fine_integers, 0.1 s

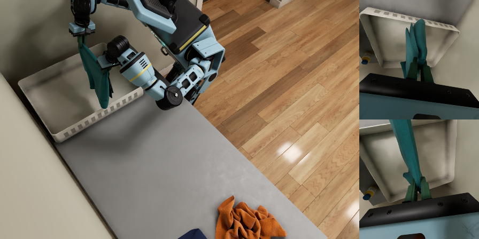R 551 -129 363, 26 3 -96, 96 8 27, 10. L 536 83 361, 27 -35 -90, 96 8 26, 9. Base. Camera 822 974 1367, -35 -40 -84, -81 58 6
55134,-12914,36287,19963,21695,2986,984,53640,8335,36116,18684,19298,-933,927,0,0,0

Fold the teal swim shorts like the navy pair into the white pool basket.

55114,-12932,36344,19960,21687,2987,552,53625,8352,36157,18687,19292,-912,517,-7,14,0
